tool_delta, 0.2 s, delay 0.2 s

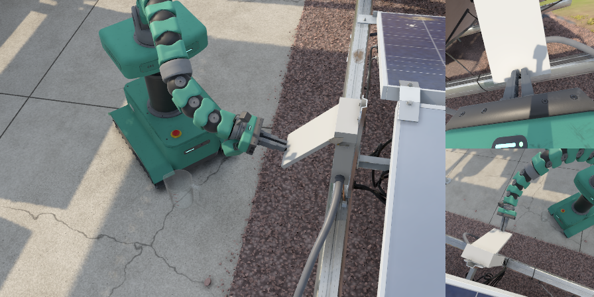R 92 1137 1024, 92 31 -23, -24 0 -97, 8. Camera 1860, -5 74 67, 100 7 0

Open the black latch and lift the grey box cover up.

R545500445501488501492
